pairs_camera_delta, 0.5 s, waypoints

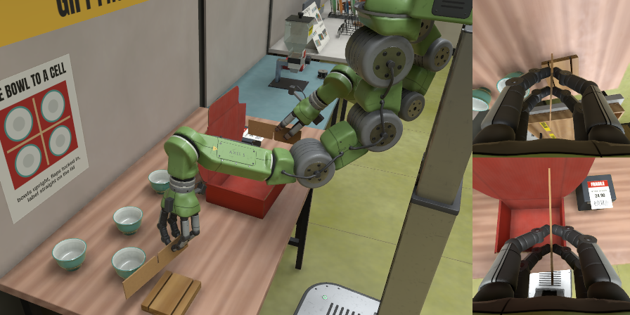R 152 -84 1359, -58 53 62, 43 -45 78, 0, tips 18 -6 146, 18 6 146, -18 6 146, -18 -6 146. L -146 210 1043, -12 93 35, 81 29 -50, 0, tips 18 7 146, 18 -6 146, -18 -6 146, -18 7 146. Base. Camera 830, 3 -86 -51

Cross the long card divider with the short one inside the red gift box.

R: position x=+0 y=+0 z=+0 grip=+1 thumb thumb_x=+0 thumb_y=+18 thumb_z=-10 index index_x=+0 index_y=-27 index_z=-16 middle middle_x=+0 middle_y=-27 middle_z=-16 ring ring_x=+0 ring_y=+26 ring_z=-15 | L: position x=+18 y=-18 z=-8 rotation rx=+0.1 ry=+31.7 rz=+14.3 thumb thumb_x=+0 thumb_y=-18 thumb_z=-10 index index_x=+0 index_y=+26 index_z=-16 middle middle_x=+0 middle_y=+27 middle_z=-16 ring ring_x=+0 ring_y=-27 ring_z=-16 | base forward=+0 left=+0 turn_left=+0.0
